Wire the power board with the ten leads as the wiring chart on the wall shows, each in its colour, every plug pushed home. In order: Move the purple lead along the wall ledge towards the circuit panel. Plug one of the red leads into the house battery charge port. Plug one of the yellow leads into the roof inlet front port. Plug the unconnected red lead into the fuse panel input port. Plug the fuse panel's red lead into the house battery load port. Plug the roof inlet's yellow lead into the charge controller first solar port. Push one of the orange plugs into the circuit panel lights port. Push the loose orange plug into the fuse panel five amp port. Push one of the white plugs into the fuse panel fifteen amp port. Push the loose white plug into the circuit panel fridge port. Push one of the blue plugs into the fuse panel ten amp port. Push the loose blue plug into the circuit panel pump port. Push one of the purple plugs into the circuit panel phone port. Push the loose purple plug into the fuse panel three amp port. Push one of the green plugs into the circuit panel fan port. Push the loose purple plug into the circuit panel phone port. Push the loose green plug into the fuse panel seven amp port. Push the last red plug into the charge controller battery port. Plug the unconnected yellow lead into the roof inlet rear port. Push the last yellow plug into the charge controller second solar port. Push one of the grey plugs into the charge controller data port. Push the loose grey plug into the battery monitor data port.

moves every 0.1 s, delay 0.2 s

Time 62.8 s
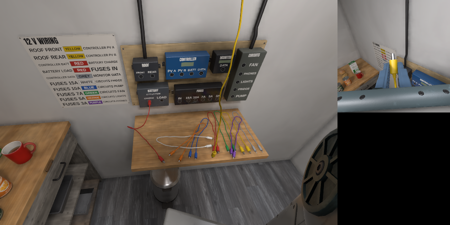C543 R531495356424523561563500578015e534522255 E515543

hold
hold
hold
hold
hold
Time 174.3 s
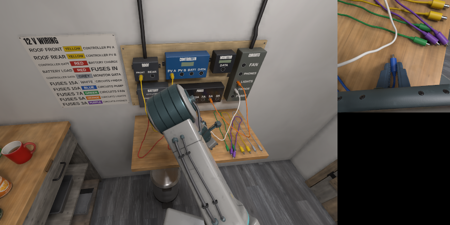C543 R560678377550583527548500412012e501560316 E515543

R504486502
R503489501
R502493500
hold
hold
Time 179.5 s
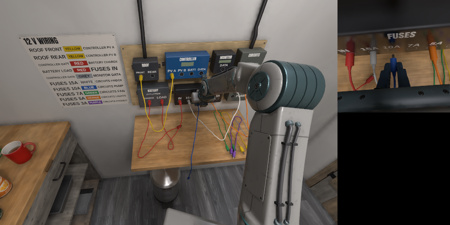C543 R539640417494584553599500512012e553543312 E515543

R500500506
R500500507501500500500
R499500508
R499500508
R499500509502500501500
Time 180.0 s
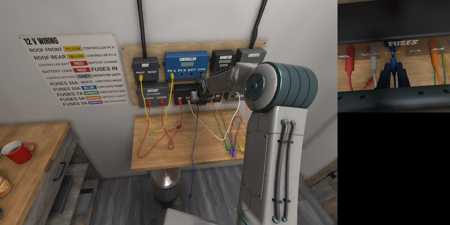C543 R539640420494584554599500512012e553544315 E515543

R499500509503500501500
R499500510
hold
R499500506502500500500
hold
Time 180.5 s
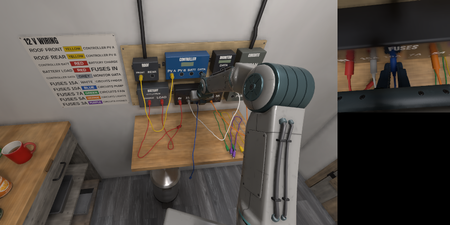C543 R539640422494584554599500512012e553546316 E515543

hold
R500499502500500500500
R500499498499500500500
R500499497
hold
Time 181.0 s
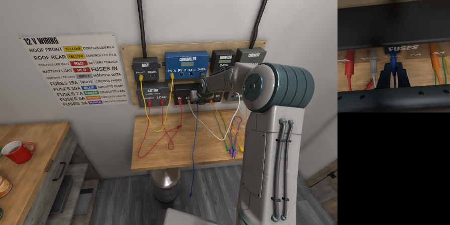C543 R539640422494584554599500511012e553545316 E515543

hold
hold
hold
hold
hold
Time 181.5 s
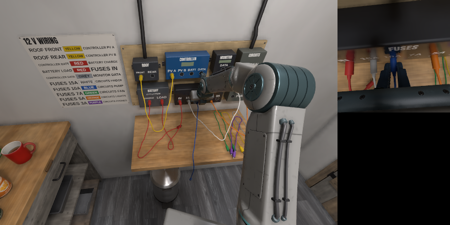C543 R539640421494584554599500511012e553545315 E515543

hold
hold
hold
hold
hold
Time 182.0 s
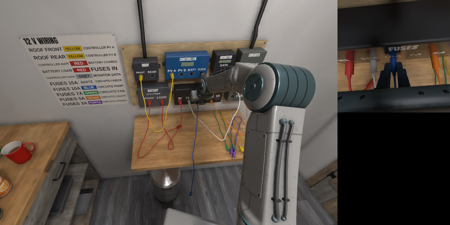C543 R539640421494584554599500511012e553545315 E515543

hold
hold
hold
hold
hold
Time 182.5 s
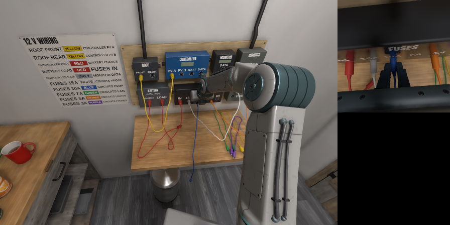C543 R539640421494584554599500511012e553545315 E515543

hold
hold
hold
hold
hold
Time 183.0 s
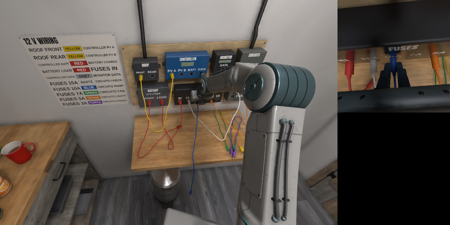C543 R539640421494584554599500511012e553545315 E515543

hold
hold
hold
hold
hold
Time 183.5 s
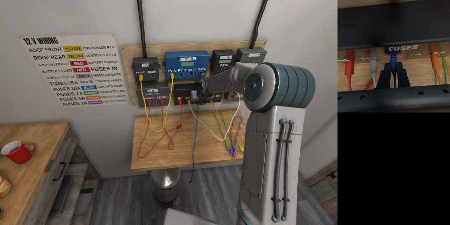C543 R539640421494584554599500511012e553545315 E515543

hold
hold
hold
hold
hold
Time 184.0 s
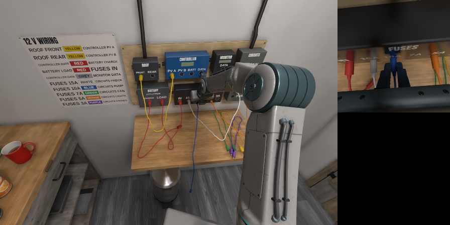C543 R539640421494584554599500511012e553545315 E515543

hold
hold
hold
hold
hold
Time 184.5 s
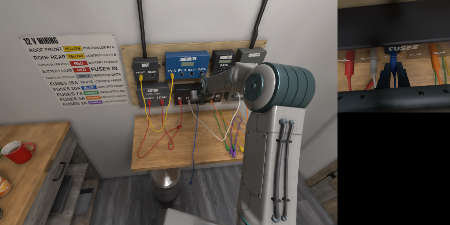C543 R539640421494584554599500511012e553545315 E515543

hold
hold
hold
hold
hold
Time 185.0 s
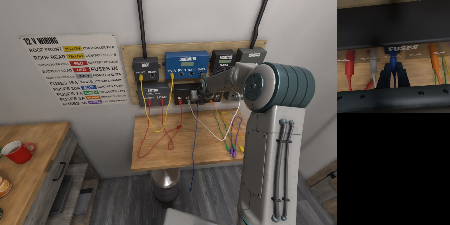C543 R539640421494584554599500511012e553545315 E515543

hold
hold
hold
hold
hold
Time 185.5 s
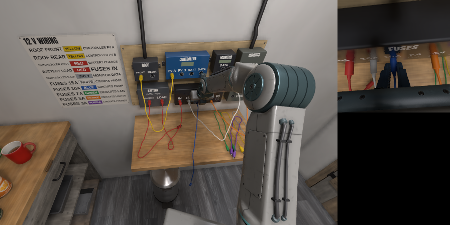C543 R539640421494584554599500511012e553545315 E515543

hold
hold
hold
hold
hold
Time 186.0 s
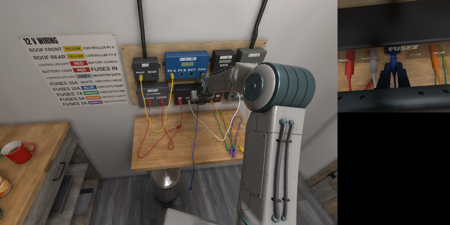C543 R539640421494584554599500511012e553545315 E515543

hold
hold
hold
hold
hold
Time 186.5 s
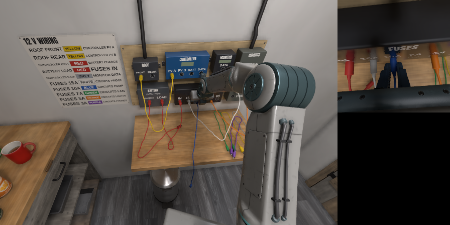C543 R539640421494584554599500511012e553545315 E515543

hold
hold
hold
hold
hold
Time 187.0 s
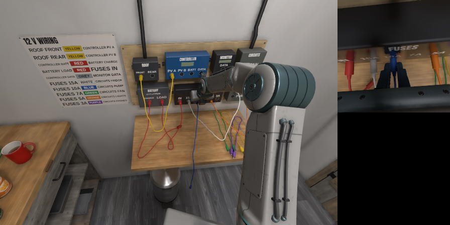C543 R539640421494584554599500511012e553545315 E515543

hold
hold
hold
hold
hold
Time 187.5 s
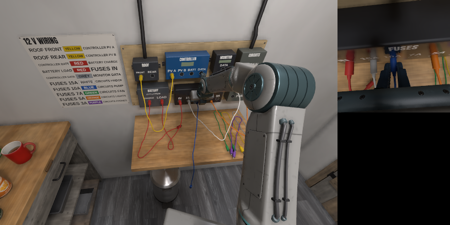C543 R539640421494584554599500511012e553545315 E515543

hold
R500500498499500500512
R500500499
R500497498
R501494495
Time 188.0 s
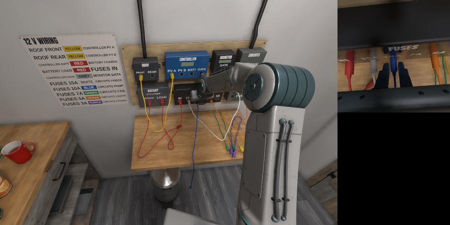C543 R539640421494584553599500511024e553545316 E515543

R502490485
R503487476500500500511
R503488469
R504494465498502500500
R504505460495506500500
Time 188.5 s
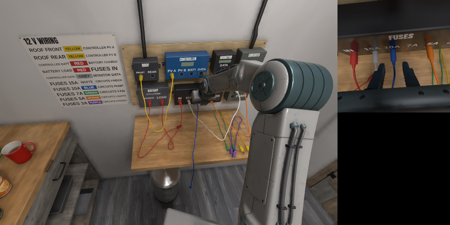C543 R540636414494584554599500511035e553541310 E515543

R504515456492509500500
R504523453489511500500
R505527453488513500500
R505529453487514500500
R505529453487514501500
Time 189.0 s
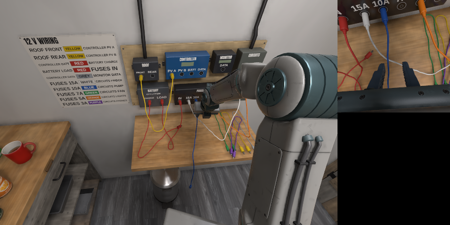C543 R542642391501590543600501497035e549533299 E515543

R505527454488513502500
R505526455489512502500
R504527455489513503500
R504529454488514504500
R504529453488514505500
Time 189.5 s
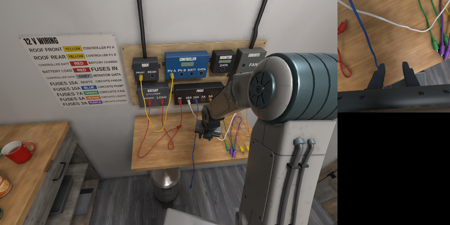C543 R545657366506597522596500472035e544532297 E515543

R505529452489513505500
R504530453488514506500
R504532456488516507500
R504536459487517509500
R503539462487518510500
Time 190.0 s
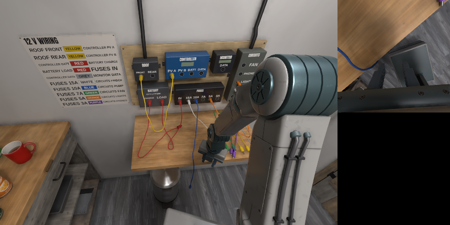C543 R547673341499600499585500448035e547535302 E515543

R502540466487519511500
R501540470488519513500
R501543477489521515500
R500547485489523517500
R498549497490524518500
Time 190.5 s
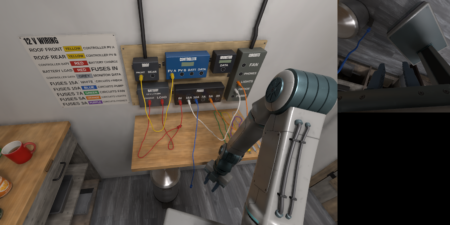C543 R548694323475595480562500422035e567550317 E515543

R496549508491524519500
R495548518493524520500
R494547524495523520500
R494544528498522519500
R495541529499521518500
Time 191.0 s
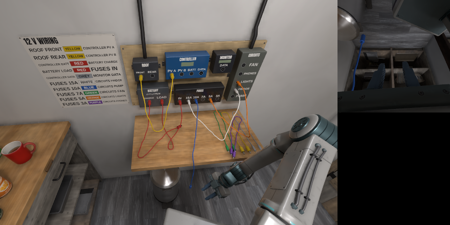C543 R546720325437576485522499403035e605588321 E515543

R495539529500520517500e527577468
R495537528501518515500
R497527521502514511500
R498517514502509506500
R499508506501504503500
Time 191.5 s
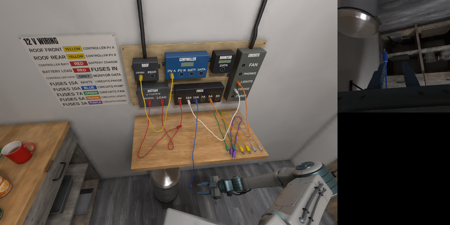C543 R542741340415552511487499401035e622630307 E515543

R500502502
hold
hold
R494503502
R489507505
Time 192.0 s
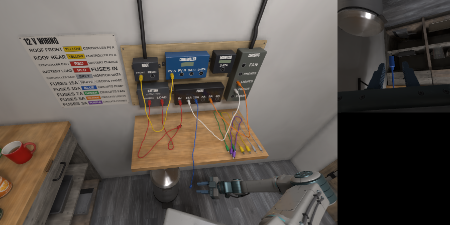C543 R542744343414548516481499402035e623639303 E515543

R483509507501500500500
R481508507
R482505505
R486501504
R491500502
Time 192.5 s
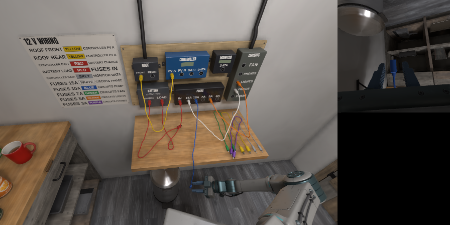C543 R535748345414548516482500402035e620644306 E515543

R496500500500500500464
R499500500
hold
hold
R500499499
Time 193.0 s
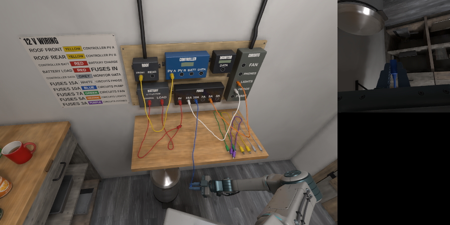C543 R531748346414548517481500402012e618645307 E515543

R501498495
R501497490
R502494482
R504490476501500499500
R508484476503498498500
R512478480505497497500
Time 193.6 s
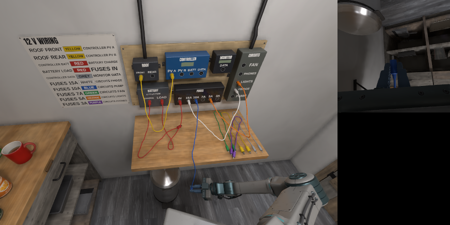C543 R532746340414548517481501402012e621644304 E515543

R518470488509495494500
R524462495513493492500
R528457499515492491500
R529456501516492491500
R528456502517492492500
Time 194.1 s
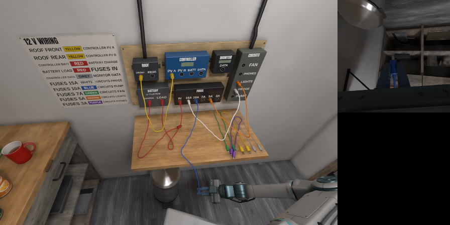C543 R542730333418554518490519402012e630629294 E515543

R528456502517492493500
R528456502517492493500
R529455503517492493500
R528455506517492494500
R526458508516493495500
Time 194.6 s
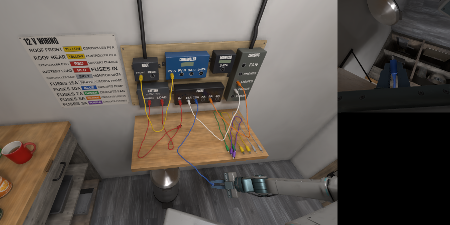C543 R557706334424560525509548413012e634603281 E515543

R516474506511495497500
hold
hold
hold
R511481505507497498500
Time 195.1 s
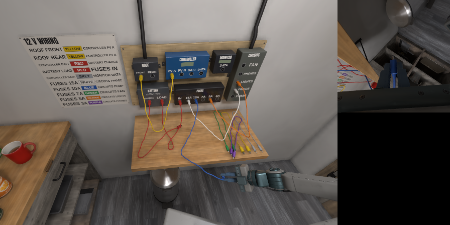C543 R566693337425559530520563425012e634589270 E515543

R523462511515494496500
R527455515518492495500e497482471
R525457518518492496500e498490475
R524460523517493497500e499494483
R521462528516494498500e500498492
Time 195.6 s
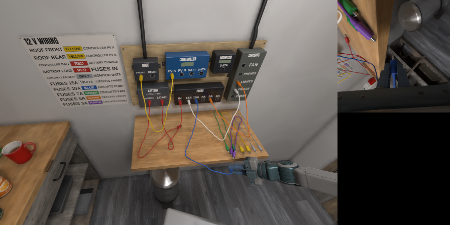C543 R574678342426557535530575441012e633582263 E515543

R519463534516494499500
R518463539516494499500
R518463541516494499500
R518464542515494499500
R518464543515494500500
